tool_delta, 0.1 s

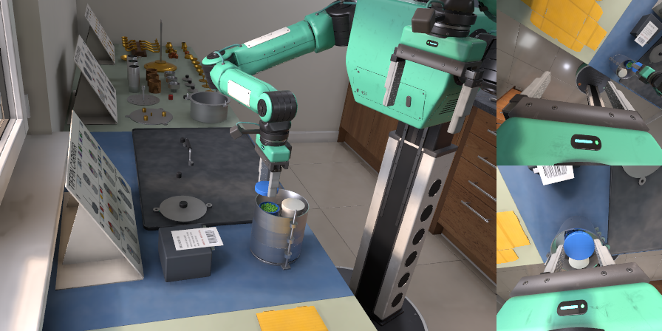R 105 549 974, 1 100 1, -31 0 95, 58. L 296 218 667, 0 100 1, -60 -1 80, 110. Base. Camera 1504, 5 46 89, 99 -10 0

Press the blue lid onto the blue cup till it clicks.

R492486521501500500490 L500500500500500500500 B500500500
